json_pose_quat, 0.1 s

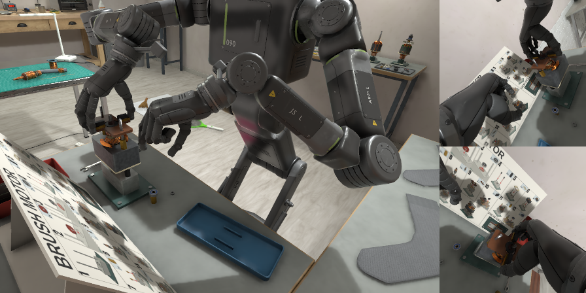R 446 -70 1012, -3 -2 -100, 100 -2 -3, 82, tips 14 -1 124, 21 96 125, 4 96 125, -13 91 121, -28 92 108. L 437 103 1018, 25 -17 -95, -78 55 -31, 25, tips 15 -19 124, 15 -75 126, 6 -43 74, -10 -40 66, -21 -39 60. Base. Camera 694 490 1303, -64 -56 -52, -69 72 6
{"right": {"position": [0.446, -0.070, 1.012], "rotation": [0.004, -0.715, -0.699, 0.015], "gripper": 0.082, "thumb": [0.014, -0.001, 0.124], "index": [0.021, 0.096, 0.125], "middle": [0.004, 0.096, 0.125], "ring": [-0.013, 0.091, 0.121], "little": [-0.028, 0.092, 0.108]}, "left": {"position": [0.437, 0.103, 1.018], "rotation": [0.072, -0.454, 0.877, -0.137], "gripper": 0.025, "thumb": [0.015, -0.019, 0.124], "index": [0.015, -0.075, 0.126], "middle": [0.006, -0.043, 0.074], "ring": [-0.010, -0.040, 0.066], "little": [-0.021, -0.039, 0.060]}, "base": [0.000, 0.000, 0.000]}

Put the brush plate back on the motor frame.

{"right": {"position": [0.446, -0.070, 1.005], "gripper": 0.067, "thumb": [0.015, 0.017, 0.125], "index": [0.021, 0.084, 0.126], "middle": [0.004, 0.089, 0.125], "little": [-0.028, 0.093, 0.108]}, "left": {"middle": [0.006, -0.043, 0.075], "ring": [-0.010, -0.041, 0.066]}}
